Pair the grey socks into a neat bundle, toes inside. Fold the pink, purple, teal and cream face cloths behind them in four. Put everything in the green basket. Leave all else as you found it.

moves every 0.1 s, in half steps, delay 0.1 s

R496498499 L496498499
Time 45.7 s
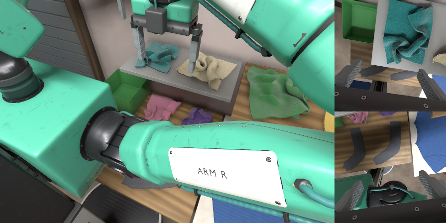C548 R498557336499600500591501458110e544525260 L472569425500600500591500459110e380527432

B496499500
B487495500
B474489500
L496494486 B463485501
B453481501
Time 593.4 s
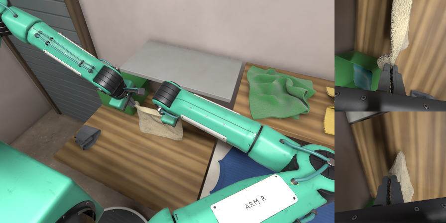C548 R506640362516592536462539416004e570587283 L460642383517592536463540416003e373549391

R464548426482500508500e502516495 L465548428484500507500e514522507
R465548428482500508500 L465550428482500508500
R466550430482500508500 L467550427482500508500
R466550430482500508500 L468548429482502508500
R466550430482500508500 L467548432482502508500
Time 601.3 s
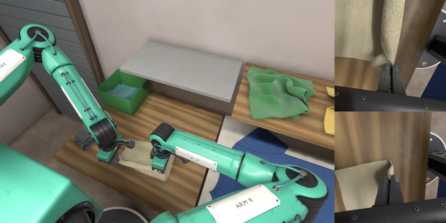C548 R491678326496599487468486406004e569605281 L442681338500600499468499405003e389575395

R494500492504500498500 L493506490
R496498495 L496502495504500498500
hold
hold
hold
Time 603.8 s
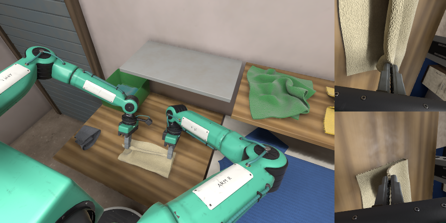C548 R499687347484586452473449418004e559610300 L450689361484586451473448419003e378596398

R506520519486500504500 L507514521488500503500
R505518515490500502500 L505514515490500502500
R502512510494500501500 L501510508495500502500
R500506504 L500508504496500502500
R500502500498500501500
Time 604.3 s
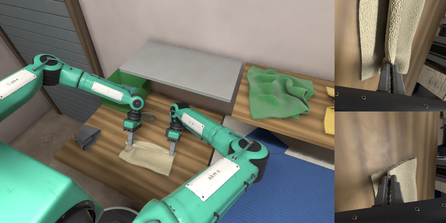C548 R501692353481580442475439425004e553615307 L451693366481579442475439425003e381603397

hold
hold
hold
R499498498500500500510 L497498499500500500510
R499498498500500500504 L497498499500500500505
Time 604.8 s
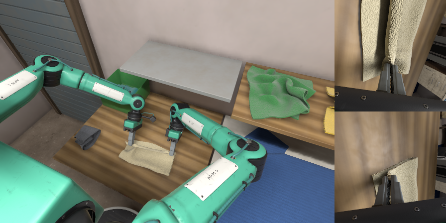C548 R501693353481579442475439425005e552615307 L452694367481579441475438425003e381603397

hold
L499498498500500500505
R497498499500500500506
hold
hold
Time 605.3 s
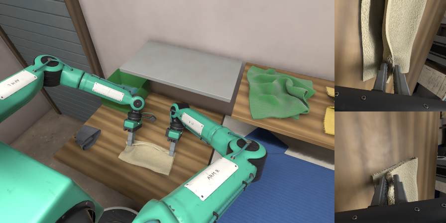C548 R501693353481579442475439425013e552615307 L451694367481579441475438425013e381603397

R499498498
R499498498500500500507 L499498498500500500507
hold
hold
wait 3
R501498502 L499498503
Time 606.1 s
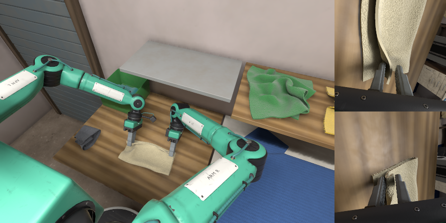C548 R501693353480579442475439425020e552615307 L452694367481579441475438426020e381603397

R501496506502500499500 L500498509502500499500
R503494512504500498500 L503498516
R506492517505500498500 L506496524504500498500
R505490520505498498500 L508494527506500499500
R504488518507498497500 L508492527508500499500
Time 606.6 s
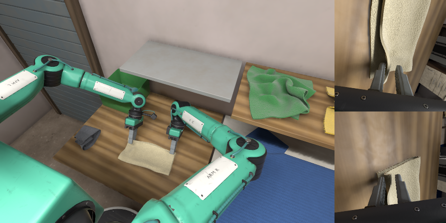C548 R502692356481581444475441423020e552615308 L453693371481580443474440424020e382603396

R504488514515500493500 L506492524514500496500e507480501
R503488512521500493500 L507490521519500494500
R504486509525500493500 L507488516523500492500
R504486509527500492500 L506486517525500491500
R504486509525500491500 L504484518525500491500
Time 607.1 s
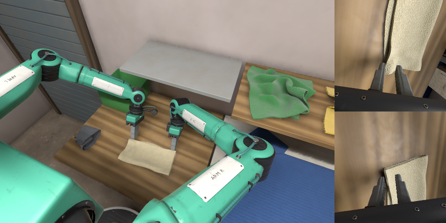C548 R504689360487590459472457414020e555611306 L455691377485589456472454416020e382597397

R503486507525500491500 L503482516523500492500
R502486505523500492500 L502482510521500493500e501464502
R502486504519500494500e513486485 L502482505519500494500
R503490501512500497500e507486492 L501486502514500496500
R500492500508500499500 L499492503508500499500
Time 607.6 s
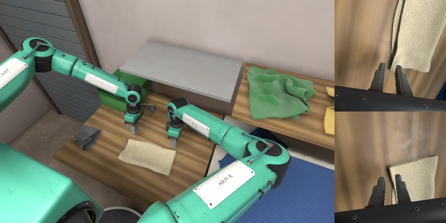C548 R505686362493597478469477408020e560606300 L457687381492597475469474409020e381587398

hold
R500498500
hold
hold
R497496497502496499500 L495496498502500499500
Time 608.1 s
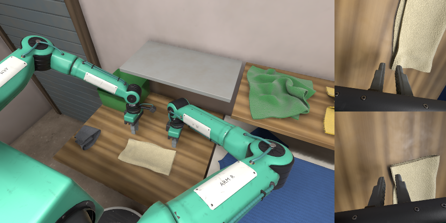C548 R505686362493598480469479407020e560605299 L457686381492597477469476408020e381585398

R494492496502492499503 L488492499
R489488496504486498500 L478488501505500498500
R482486495506478499500 L472486502507502497500
R476486496506472499500 L464484503509502496500
R473486495508468499505 L460484505511502495500
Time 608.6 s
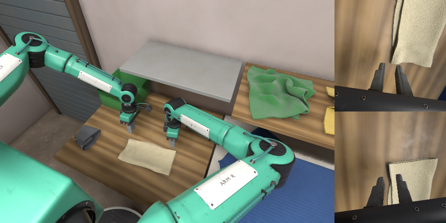C548 R503683361496599484482483403023e560604299 L452684382494598482468481407020e377582398

R470486496508468499500 L459484506512504497500
R466490498508466499500 L460486505512504497500
R463494497504466500500 L460486505507502497500
R463498497503466501504 L459488506505502498500e462482499
R460498498500466500500 L459490506e464482499
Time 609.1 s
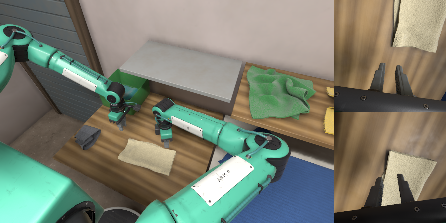C548 R494681360501599489514489402032e559603303 L441680384497600491465490407020e366576399

R455498498500466500500 L460490505504504498500e466488498
R452498500500466500500 L459490506504504498500e453506499
R450500501500466500503 L459492506504502500500e447520500
R447500500500466500500 L459492506504502500500e451516498
R447500500501466502500 L461492507504504498500e458502495
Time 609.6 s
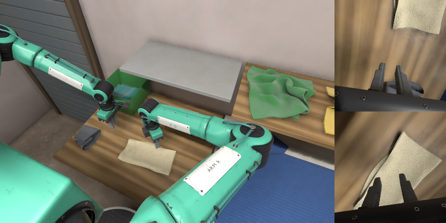C548 R482681361505599491545490411035e552603311 L430678386498600495463494407020e353575398

R448500502503466501500 L463492506505504498500e460494494
R448500502502466499504 L463492506
R446498502500466500500 L463492506504502498500e455510492
R444502503500466500500 L463494506504502498500e448522491
R442504502500466500500 L465494505504502498500e454516490
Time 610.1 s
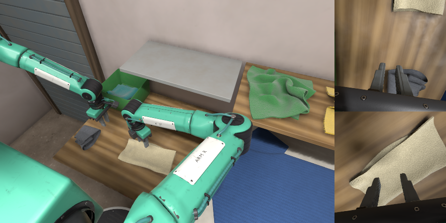C548 R467682361507600493572490431039e543603320 L420676388500600499460499408020e340575396

R442506502500468500500 L468494506
R438514504499470498500 L467494504
R436522505499470498500 L469494503
R444526503499470498500 L473494503
R461526502498474496500 L477494502
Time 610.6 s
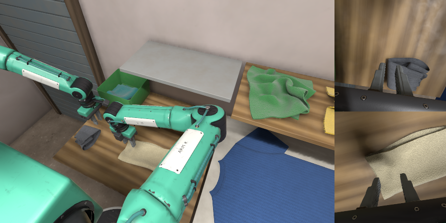C548 R450686363510599495589489456039e529606331 L410675390501600500459500409020e329576393

R480528500499482498500 L485496500
R495528498500488500500 L491498500
R503524497 L497498497
R503520497500496500500 L498498496
R501514497
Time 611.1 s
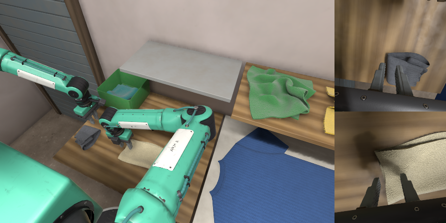C548 R446694363512599496594487468039e523610334 L407675390501600500459500409020e324576392

R501508497 L499498498
hold
hold
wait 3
R503498497 L503498497
hold
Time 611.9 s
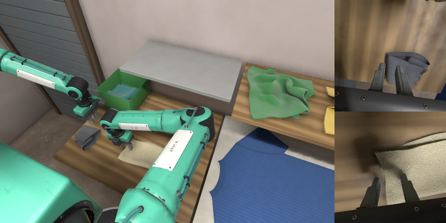C548 R446696363512599496594487469039e522611334 L407675390501600500459500409020e324577391

L503498497
hold
hold
hold
R501502497
R501504497
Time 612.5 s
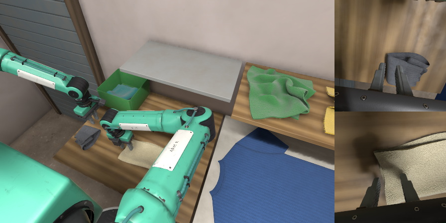C548 R447696363512599496594487469039e522611334 L407675390501600500459500409020e324577392

R501504497
R501504497
R503504497
R504504498
R502504499
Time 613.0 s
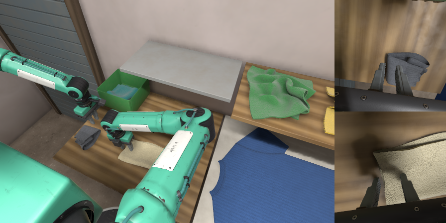C548 R447697363512599496594487469039e522612333 L407675390501600500459500409020e324577392

R501504497
R501504497
R501504497
R501504497
hold
hold
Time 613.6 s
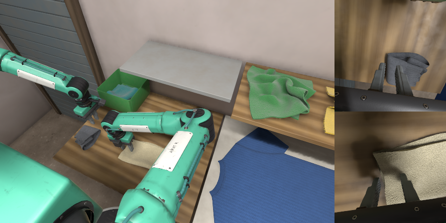C548 R447698363512599496594487469039e522612333 L407675390501600500459500409020e324577392

hold
hold
R501504497500500500495
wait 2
R501504497501500502497
hold
R501502497
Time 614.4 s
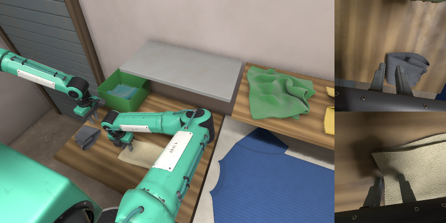C548 R447698363512599496594487468032e522612333 L407675390501600500459500409020e324577392

R501502497500498500495
R501504497
hold
hold
R501504497501500502492
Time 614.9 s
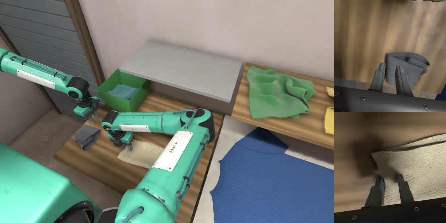C548 R447698363512599496594487469028e522612333 L407675390501600500459500409020e324577392

hold
R498504496
hold
R498504496501500502492
hold
R499504498
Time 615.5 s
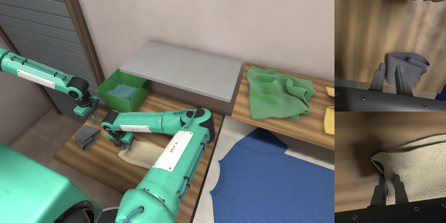C548 R447698363512599496594487469015e522612333 L407675390501600500459500409020e324577392

hold
R499504498500500500493
R498504496500500500493
R498504496501500502495
R501504497501500502495
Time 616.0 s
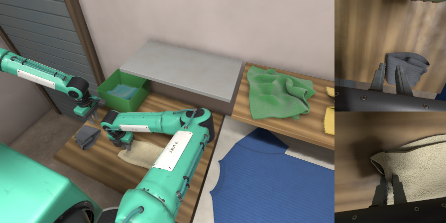C548 R447698363513599496594487469010e522612333 L407675390501600500459500409020e324577392

R501504497501500502495
R501504497501500502495
R499504498501500502495
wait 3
R501496497
R503492497502500504500
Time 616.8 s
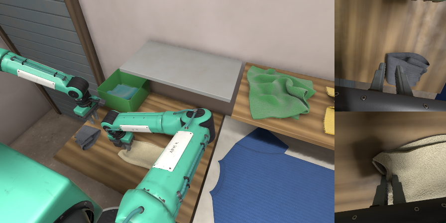C548 R447698363512599496594487469009e522612333 L407675390501600500459500409020e324577392

R505484496501500506500
R506472495501500508500
R510464493504500509500
R515462493505500511500
R518462492503500512500
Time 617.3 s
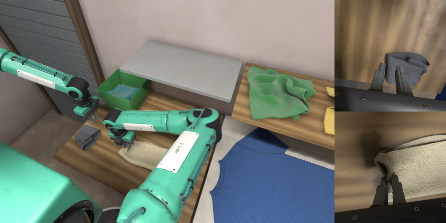C548 R448692362506600498595493469009e528609331 L407675390501600500459500409020e324577392

R520466491503500512500
R520468491504500514500 L501498497
R522470490505500515500
R526472488505500515500
R529474487505500515500
